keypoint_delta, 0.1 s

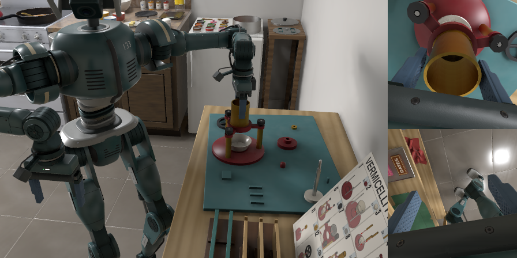R -333 594 689, -1 100 -1, -99 -1 13, 96. L 151 579 1123, 0 100 0, -5 0 100, 70. Base. Camera 1608, -1 50 86, 100 1 0

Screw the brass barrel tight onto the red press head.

R500500500 L501500499459499491537501513 B500500500
